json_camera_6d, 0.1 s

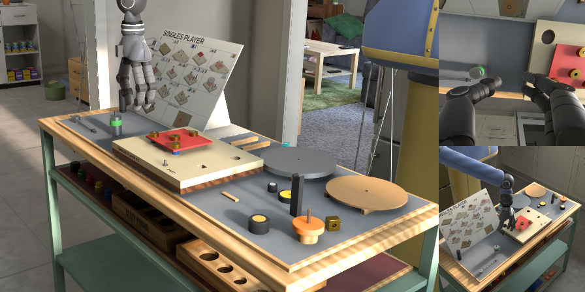R -229 -124 1437, -2 94 33, 63 27 -73, 41, tips 0 -32 177, 15 31 178, -15 31 178. Base. Camera 500, 3 -94 -33
{"arm": {"position": [-0.229, -0.124, 1.437], "rotation": [0.775, -0.196, 0.601, 0.632, 0.268, -0.727], "gripper": 0.041, "thumb": [0.000, -0.032, 0.177], "index": [0.015, 0.031, 0.178], "middle": [-0.015, 0.031, 0.178]}, "base": [0.000, 0.000, 0.000]}

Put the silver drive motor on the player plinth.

{"arm": {"position": [-0.265, -0.140, 1.471], "rotation": [0.663, -0.239, 0.710, 0.749, 0.243, -0.617], "gripper": 0.039, "thumb": [0.000, -0.031, 0.177], "index": [0.015, 0.031, 0.178], "middle": [-0.015, 0.030, 0.178]}, "base": [0.000, 0.000, -0.001]}
